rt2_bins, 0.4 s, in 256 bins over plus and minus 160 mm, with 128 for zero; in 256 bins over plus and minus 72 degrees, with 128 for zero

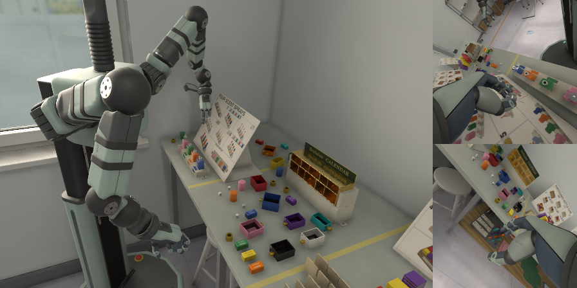R 383 -238 100, 0 -1 -100, 74 68 -1, 48, tips 13 9 105, 20 69 105, 6 70 105, -8 33 55. L 201 437 192, -5 11 -99, -51 85 11, 12, tips 12 -27 104, 20 -52 105, 5 -52 105, -8 -36 46. Base. Camera 678 -714 708, -30 84 -46, 94 35 2

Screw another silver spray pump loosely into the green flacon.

0 128 128 128 128 128 128 102 128 128 128 128 128 128 128 128 128 128 128 128 96 100 108 119 124 107 255 128 128 128 128 128 128 128 128 128 128 128 128 128 128 128
